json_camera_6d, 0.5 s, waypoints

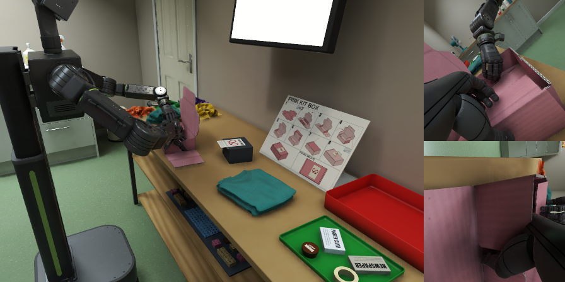R -134 36 1435, 58 58 57, -58 -19 79, 0, tips 16 32 103, 18 41 105, 3 38 103, -10 36 100, -22 38 91. L -229 -79 1584, 13 98 12, -42 -6 91, 47, tips 13 -8 105, 17 -68 106, 3 -67 105, -10 -68 102, -23 -69 92. Base. Camera 1379, 0 -92 -40
{"right": {"position": [-0.134, 0.036, 1.435], "rotation": [-0.565, 0.793, -0.226, -0.584, -0.191, 0.789], "gripper": 0.000, "thumb": [0.016, 0.032, 0.103], "index": [0.018, 0.041, 0.105], "middle": [0.003, 0.038, 0.103], "ring": [-0.010, 0.036, 0.100], "little": [-0.022, 0.038, 0.091]}, "left": {"position": [-0.229, -0.079, 1.584], "rotation": [-0.900, 0.173, -0.401, -0.415, -0.056, 0.908], "gripper": 0.047, "thumb": [0.013, -0.008, 0.105], "index": [0.017, -0.068, 0.106], "middle": [0.003, -0.067, 0.105], "ring": [-0.010, -0.068, 0.102], "little": [-0.023, -0.069, 0.092]}, "base": [0.000, 0.000, 0.000]}

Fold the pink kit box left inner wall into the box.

{"right": {"position": [-0.130, 0.047, 1.438], "rotation": [-0.544, 0.812, -0.213, -0.579, -0.179, 0.795], "gripper": 0.000, "thumb": [0.020, 0.073, 0.074], "index": [0.014, 0.015, 0.089], "middle": [0.005, 0.029, 0.098], "ring": [-0.009, 0.034, 0.099], "little": [-0.023, 0.038, 0.092]}, "left": {"position": [-0.227, -0.061, 1.590], "rotation": [-0.900, 0.171, -0.401, -0.435, -0.412, 0.800], "gripper": 0.043, "thumb": [0.013, -0.011, 0.105], "index": [0.018, -0.067, 0.105], "middle": [0.003, -0.066, 0.106], "ring": [-0.010, -0.068, 0.102], "little": [-0.024, -0.069, 0.092]}, "base": [0.000, 0.000, 0.000]}
